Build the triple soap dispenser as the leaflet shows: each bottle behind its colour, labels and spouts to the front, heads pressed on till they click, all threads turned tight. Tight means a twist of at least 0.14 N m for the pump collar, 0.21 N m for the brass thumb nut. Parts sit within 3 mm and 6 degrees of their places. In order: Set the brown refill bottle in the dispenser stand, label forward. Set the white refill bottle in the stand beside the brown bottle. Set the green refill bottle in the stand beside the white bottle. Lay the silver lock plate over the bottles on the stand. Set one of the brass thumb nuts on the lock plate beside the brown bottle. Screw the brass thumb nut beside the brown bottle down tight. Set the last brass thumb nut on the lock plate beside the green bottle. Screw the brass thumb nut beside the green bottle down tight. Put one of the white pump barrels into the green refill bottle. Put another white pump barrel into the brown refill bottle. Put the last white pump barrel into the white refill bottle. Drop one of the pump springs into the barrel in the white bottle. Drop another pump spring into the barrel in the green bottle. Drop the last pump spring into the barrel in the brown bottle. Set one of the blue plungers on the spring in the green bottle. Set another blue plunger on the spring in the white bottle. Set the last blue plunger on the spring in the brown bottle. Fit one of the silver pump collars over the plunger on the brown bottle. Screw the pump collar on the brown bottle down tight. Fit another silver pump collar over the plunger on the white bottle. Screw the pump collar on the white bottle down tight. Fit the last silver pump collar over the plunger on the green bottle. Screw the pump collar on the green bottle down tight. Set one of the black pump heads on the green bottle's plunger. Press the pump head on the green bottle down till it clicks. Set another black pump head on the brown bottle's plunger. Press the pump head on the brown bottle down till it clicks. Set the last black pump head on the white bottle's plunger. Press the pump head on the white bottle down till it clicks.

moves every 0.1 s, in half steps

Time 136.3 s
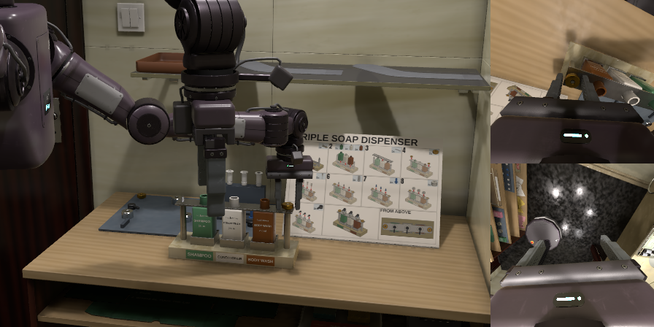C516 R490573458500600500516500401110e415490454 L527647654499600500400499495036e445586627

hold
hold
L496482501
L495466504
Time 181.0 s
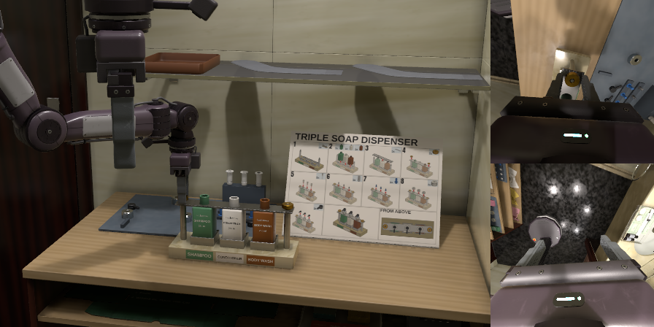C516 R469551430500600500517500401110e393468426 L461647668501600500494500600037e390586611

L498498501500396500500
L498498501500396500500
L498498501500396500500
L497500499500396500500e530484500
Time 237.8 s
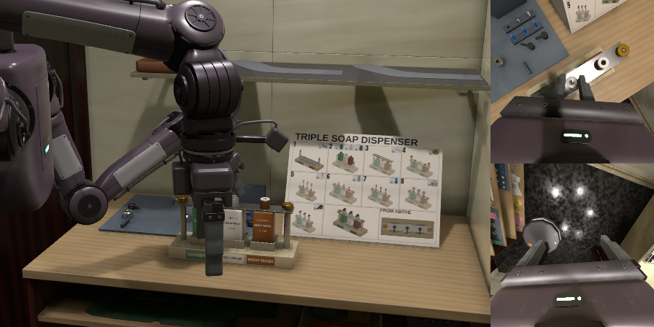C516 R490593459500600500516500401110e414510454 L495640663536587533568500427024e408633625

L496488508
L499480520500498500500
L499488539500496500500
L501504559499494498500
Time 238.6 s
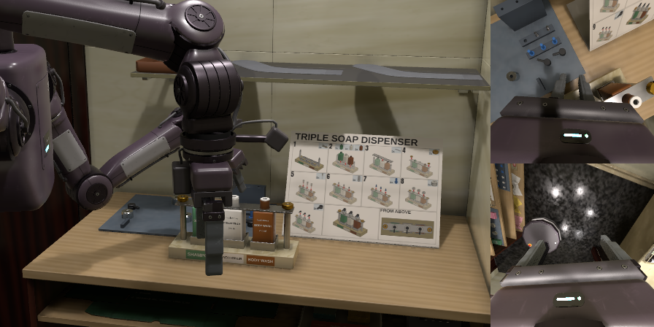C516 R490593459500600500516500401110e414510454 L496646688532588536574500433024e407629641

L501542589499490498500
L501544589499492498500
L501544589502492499500
L501544589502490499500
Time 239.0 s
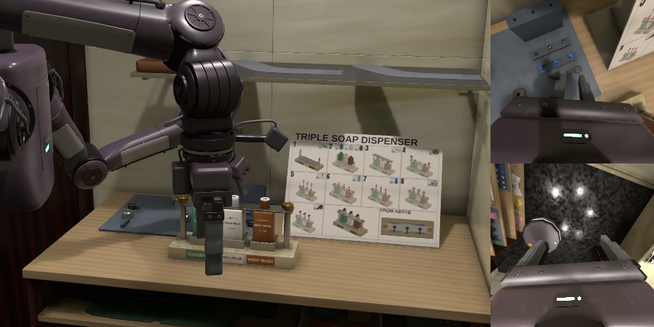C516 R489593459500600500516500401110e414510454 L497656709530587539579500439024e401621660

L501544589499490498500
L503544589499492498500
L502540582501492497500e518470525
L500536575502492499500e523476517
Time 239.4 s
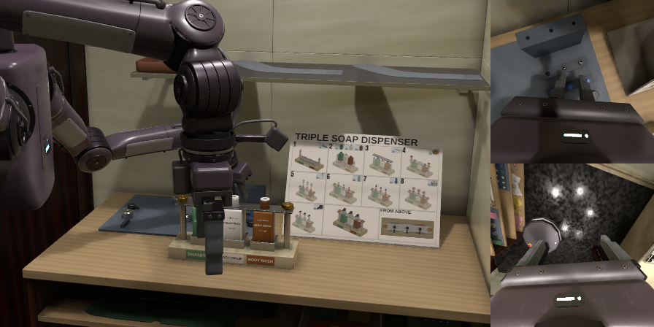C516 R489593459500600500516500401110e414510454 L497666728527587540583499445024e402614669

L500530558502494499500e526478512
L500518540
L500508517
L499502503
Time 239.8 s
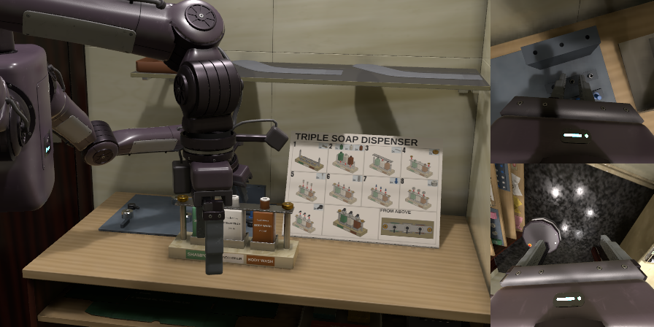C516 R490593459500600500516500401110e414510454 L497670736527587541584500446024e406610671

hold
hold
hold
L499498498500498500500
L499504498
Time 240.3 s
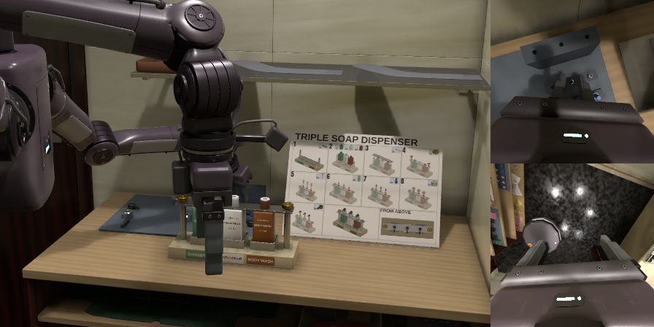C516 R489593459500600500516500401110e414510454 L497670736526587541585500447024e406610671

L497514499
L497522499
L497522499
L499516498
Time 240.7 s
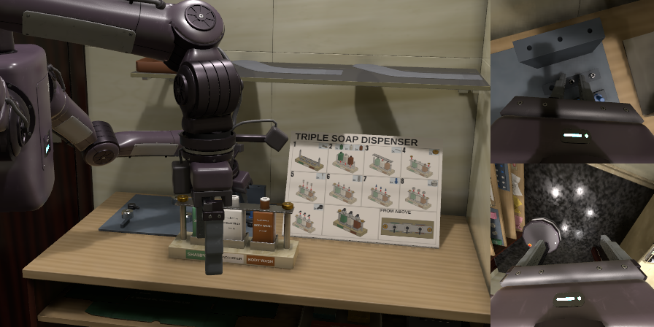C516 R489593459500600500516500401110e414510454 L498675736526587542585500447024e407610670

L497506499
hold
L497496499500500500484
hold
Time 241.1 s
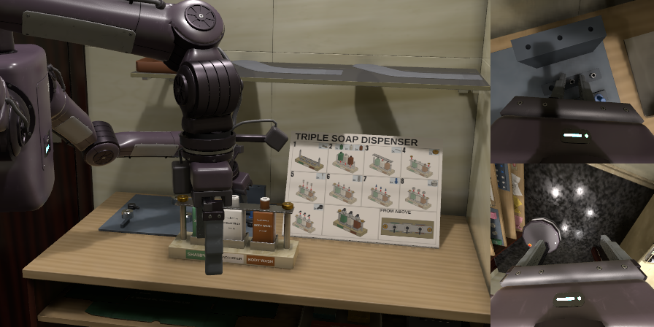C516 R489593459500600500516500401110e414510454 L498675736526587542585500447024e407610670

hold
hold
hold
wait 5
L499498496
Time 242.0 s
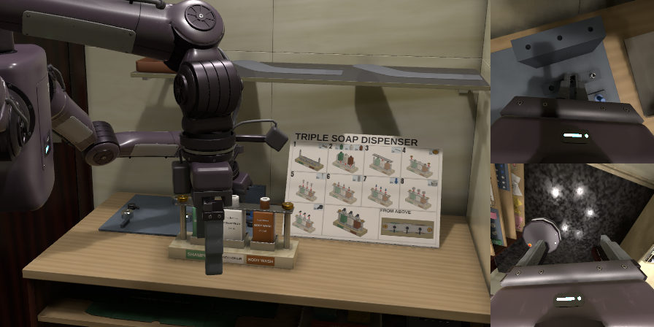C516 R489593459500600500516500401110e414510454 L498675736526587542585500447008e407610670

L498498494
hold
hold
L497482497
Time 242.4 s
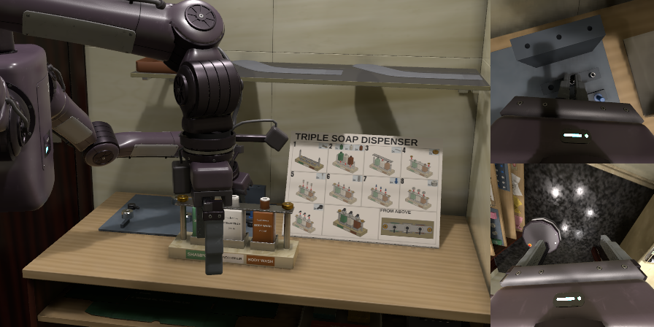C516 R489593459500600500516500401110e414510454 L498675735526587542585500447009e407610670

L496466495
L492454484499500498497
L486450467
L480448446e473528484
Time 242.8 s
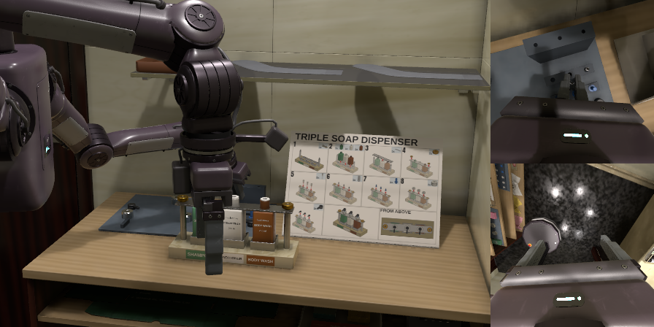C516 R489593459500600500516500401110e414510454 L496666732527587541585499447008e403612670

L476448428e473538472
L472452417e477542461
L470454413e487544452
L470456413e499546439
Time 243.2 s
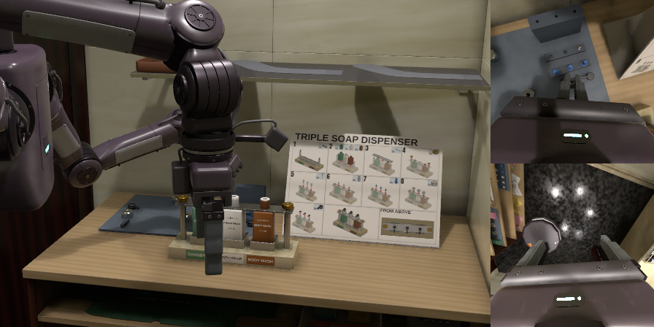C516 R489593459500600500516500401110e414510454 L490654712527587542585499447008e397621662

L468456414
L468458412
L470458413
L470456413501500502500
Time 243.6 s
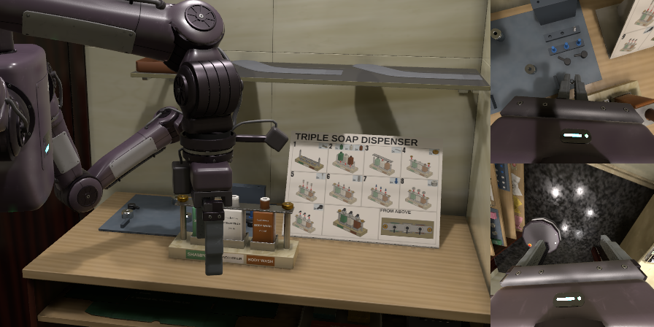C516 R490593459500600500516500401110e414510454 L483644693527587542585499447008e400631642

L470456411
L468460412
L468464412
L470468413
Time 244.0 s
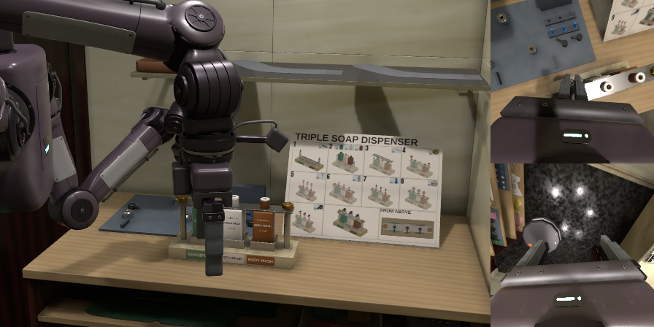C516 R489593459500600500516500401110e414510454 L476636673527586542585500447008e402635621

L473476420e473508461
L479484437e468508482
L484492457e476504492
L492498477e489502498
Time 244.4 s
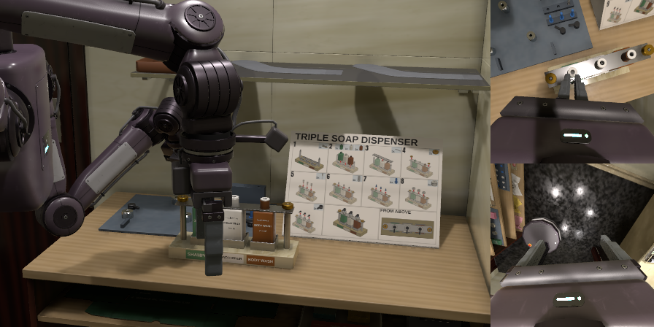C516 R489593459500600500516500401110e414510454 L472632661527587542585500447008e396636614

Le498502501
L500500500
hold
hold
hold
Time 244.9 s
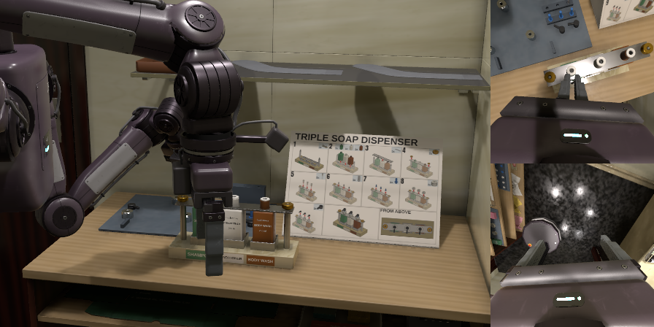C516 R490593459500600500516500401110e414510454 L472633660527587542585500447008e396636614

L497500503
hold
L497500503
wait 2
L506506515
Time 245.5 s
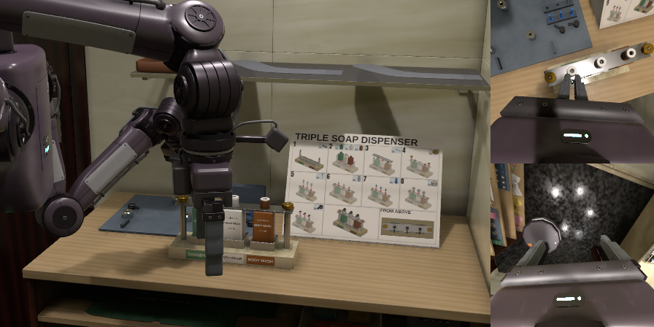C516 R490593459500600500516500401110e414510454 L472633661527587542585500447008e396636614

L514512527
L515514529498500501500
L510514522
L502514512
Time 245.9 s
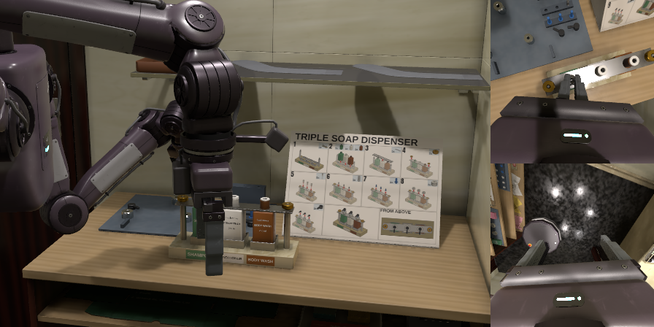C516 R490593459500600500516500401110e414510454 L476636666526587541585500447008e398636618

L498512505
L498516501
L498520501
L497512503
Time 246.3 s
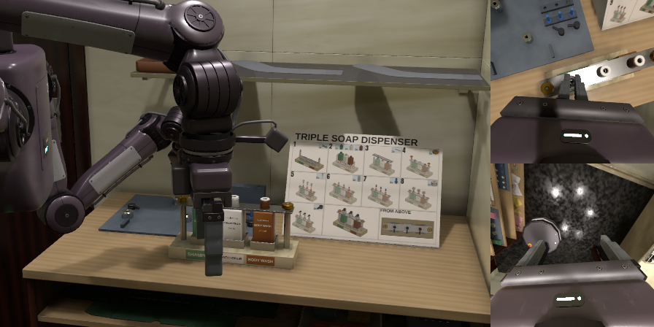C516 R489593459500600500516500401110e414510454 L476640666526587541585500447008e395636621

hold
L498500501
hold
L496500501500500500516
hold
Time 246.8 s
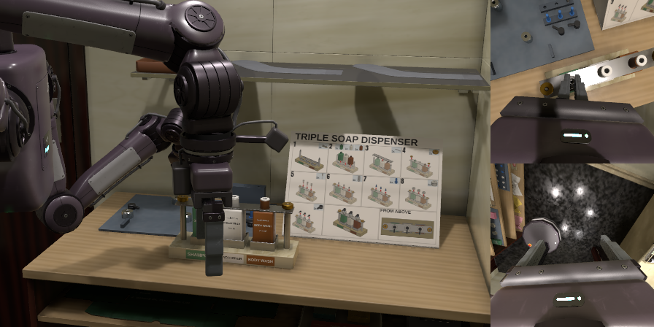C516 R490593459500600500516500401110e414510454 L476640666526587541585500447008e394637621

hold
hold
hold
hold
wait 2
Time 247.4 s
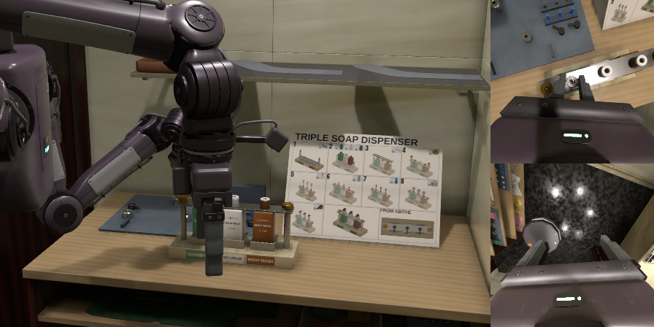C516 R490593459500600500516500401110e414510454 L476640666526587541585500447024e394637621

L503486508500502500500
L507476519
L515486535499504498500
L524504553500506500500
